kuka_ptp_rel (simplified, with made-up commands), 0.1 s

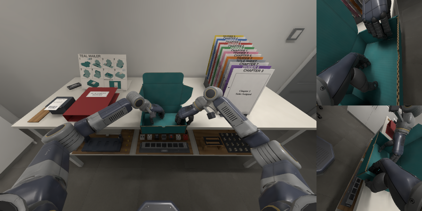R joints 41 66 -65 79 88 -89 -54, 507 -151 836, -1 -7 -100, 7 99 -7, 13, tips 16 38 122, 20 65 125, 4 68 125, -12 69 121, -28 66 109. L joints 25 71 -78 78 71 -60 -3, 563 9 817, 0 0 -100, -61 79 0, 57, tips 18 -11 124, 21 -83 125, 4 -84 125, -12 -85 121, -28 -87 109. Torso joints 459. Base. Head 0 41. Camera 115 0 1329, 75 0 -66, 0 -100 0

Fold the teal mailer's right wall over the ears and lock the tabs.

R: PTP_REL {A1 0.01, A2 0.17, A3 0.14, A4 0.05, A5 0.12, A6 -0.18, A7 0.11}
R: GRIP(0.0)
R: SET_thumb({thumb_x 0.2, thumb_y 0.8, thumb_z -1.2})
R: SET_middle({middle_x -0.3, middle_y -2.2, middle_z -0.6})
R: SET_ring({ring_x -0.2, ring_y -1.4, ring_z -0.4})
R: SET_little({little_x -0.3, little_y -1.1, little_z 0.4})
L: GRIP(59.1)
SET_base({forward 0.0, left -0.1, turn_left -0.05})
